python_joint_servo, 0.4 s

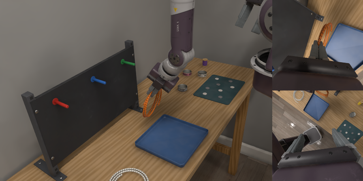R joints -13 2 26 122 53 30 77, 344 -30 408, 6 43 -90, 94 -33 -9, 94. L joints 9 38 49 91 10 -34 105, 482 275 190, 55 18 -81, -66 -50 -56, 6. Torso joints 921. Camera -236 680 691, 78 -37 -51, -47 -88 -8
right.servo_j([-0.231, 0.034, 0.452, 2.135, 0.919, 0.531, 1.348])
right.gripper.move(0.094)
left.servo_j([0.151, 0.666, 0.855, 1.593, 0.176, -0.596, 1.832])
left.gripper.move(0.006)
torso.move(0.921)

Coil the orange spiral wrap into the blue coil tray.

left.servo_j([0.179, 0.714, 0.783, 1.554, 0.041, -0.355, 1.691])
left.gripper.move(0.000)
